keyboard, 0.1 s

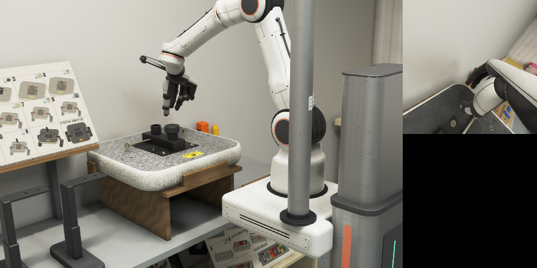R -131 394 1793, -22 95 20, 35 -12 93, 54, tips 21 29 176, 34 104 179, 9 104 178, -14 58 94, -30 56 84. Base. Camera 748, -1 27 96, 100 3 0

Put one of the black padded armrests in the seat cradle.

> a10 r4 s21 q3 l1 x1
